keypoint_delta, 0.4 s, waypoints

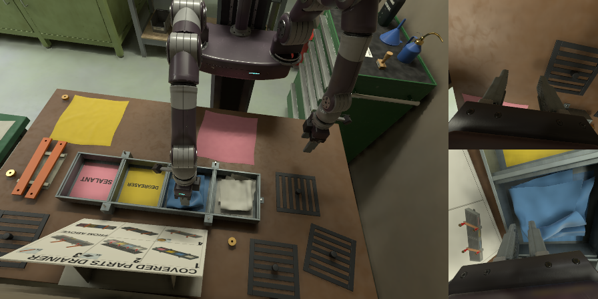R -69 749 265, -2 98 -18, 9 18 98, 21. L 371 687 475, 0 100 0, -8 0 -100, 54. Base. Camera 812, 7 85 53, 100 -8 0

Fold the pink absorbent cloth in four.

R497479512502505509502501519 L500500500500500499500500500 B500500500
